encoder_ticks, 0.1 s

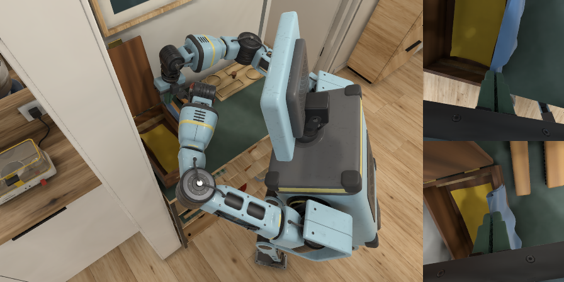R joints 131 27 -86 72 -86 91 -96, 638 -154 1020, 16 11 -98, -60 -78 -19, 2. L joints 136 4 -87 86 94 -97 44, 494 -40 1018, 18 7 -98, -61 -78 -17, 2. Torso joints 366. Base. Camera 270 528 1918, 14 -51 -85, -96 -27 0
3537,2351,1075,2867,1073,3081,956,2,3592,2093,1056,3031,3123,939,2545,2,366,0,0,2048

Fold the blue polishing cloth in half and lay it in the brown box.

3509,2309,1078,2817,1054,3030,947,0,3576,2125,1029,3046,3084,945,2520,0,366,0,0,2048
